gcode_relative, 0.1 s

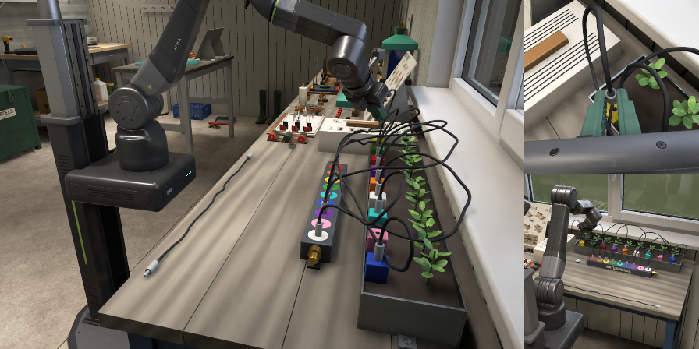R 722 133 1011, 42 56 -71, 80 -60 0, 11. Base. Camera 678 -957 1278, -24 89 -39, 97 25 -1

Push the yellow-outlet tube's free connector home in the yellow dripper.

G91 G1 X-0.1 Y0.7 Z-8.3 A0.0 B0.0 C0.0 S0.0
